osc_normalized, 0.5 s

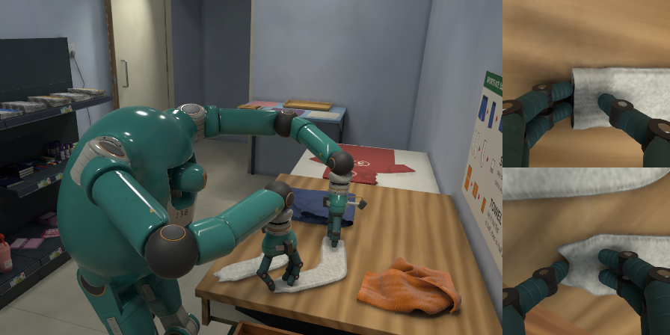R 454 -122 879, 6 8 -100, 69 72 10, 29, tips 0 -27 146, 12 20 147, -12 20 147. L 558 133 879, 2 -13 -99, 13 -98 13, 25, tips 0 20 145, 12 -21 146, -12 -21 146. Base. Camera 623 -973 1476, -27 91 -33, 96 29 3

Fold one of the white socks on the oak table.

[0.026, 0.031, -0.003, 0.075, -0.082, 0.000, 0.82, 0.000, 0.029, 0.000, 0.000, -0.053, 0.000, 0.000, -0.054, 0.000, 0.009, -0.039, -0.001, -0.113, -0.011, -0.001, 0.87, 0.000, -0.048, 0.000, 0.000, 0.036, 0.005, 0.000, 0.035, 0.005, 0.000, 0.000, 0.000]
